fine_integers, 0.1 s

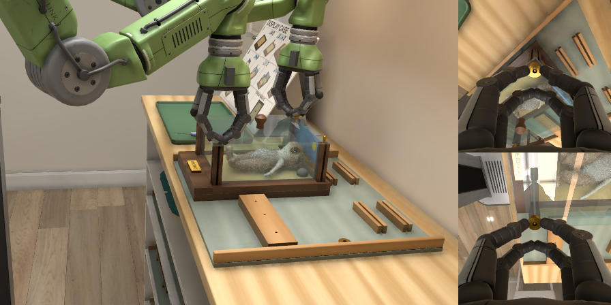R 342 -88 138, 0 -5 -100, 100 -1 0, 13, tips 18 -14 146, 18 15 146, -18 4 142, -18 -6 143. L 546 78 137, -4 -4 -100, 74 -67 0, 12, tips 20 14 145, 18 -14 145, -18 -5 142, -18 5 142. Base. Camera 108 -1015 455, 25 91 -34, 97 -24 7
34244,-8838,13765,22111,21795,-565,1331,1786,-1404,14630,1842,1527,14629,-1842,445,14234,-1842,-557,14250,54615,7839,13737,28490,12723,-830,1219,1979,1380,14487,1842,-1439,14536,-1842,-454,14177,-1842,454,14168,0,0,0

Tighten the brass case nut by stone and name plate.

34198,-8833,13818,22164,21754,-555,6,1825,910,13427,1542,-1875,12729,-1842,-1760,12927,-1842,1548,12952,54481,7945,13768,29026,11523,-861,13,1796,-1979,12407,1742,3245,11040,-1842,3135,11428,-1842,-3128,11421,13,0,1
